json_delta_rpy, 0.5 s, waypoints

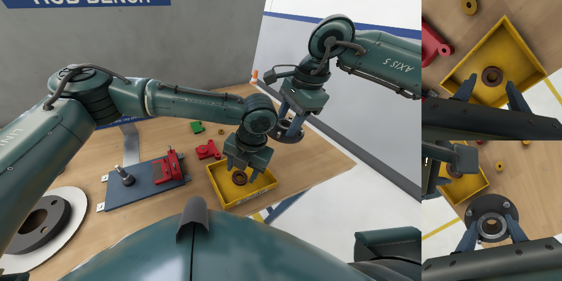R 406 -251 147, 1 0 -100, 100 1 1, 54. L 323 -116 43, 0 0 -100, -62 -78 0, 61. Base. Head -5 46. Camera 110 -7 409, 69 -6 -72, -9 -100 0

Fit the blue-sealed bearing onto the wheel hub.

{"right": {"position": {"x": -0.4, "y": 0.2, "z": 2.4}, "grip": 0.40}, "left": {"position": {"x": -0.7, "y": -0.2, "z": 64.8}, "rotation": {"roll": 0.0, "pitch": -0.1, "yaw": 0.4}}}
